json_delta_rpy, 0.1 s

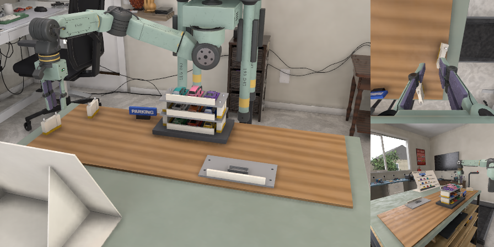R 659 -404 108, 0 1 -100, 1 -100 -1, 32. Base. Camera 1725 356 646, -86 -26 -45, -28 96 -1

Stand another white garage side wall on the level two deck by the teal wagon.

{"arm": {"position": {"x": 1.6, "y": -6.4, "z": -1.6}, "rotation": {"roll": 0.0, "pitch": 0.0, "yaw": -2.3}}}
